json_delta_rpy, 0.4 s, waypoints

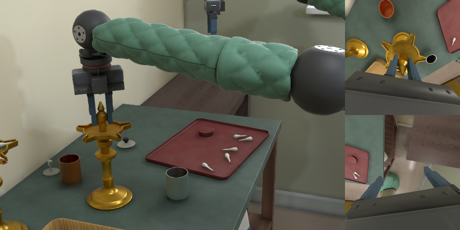R 665 -496 1079, 0 0 -100, 0 -100 0, 110. L 991 177 1035, 0 0 -100, -98 -20 0, 25. Camera 839 1219 1457, -1 -93 -37, -100 3 -4

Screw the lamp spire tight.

{"right": {"position": {"x": -0.1, "y": -0.1, "z": -0.1}, "rotation": {"roll": 0.0, "pitch": -0.1, "yaw": 0.0}}, "left": {"position": {"x": 0.6, "y": 0.2, "z": -0.4}, "rotation": {"roll": 0.2, "pitch": -0.4, "yaw": -53.2}, "grip": 0.00}}
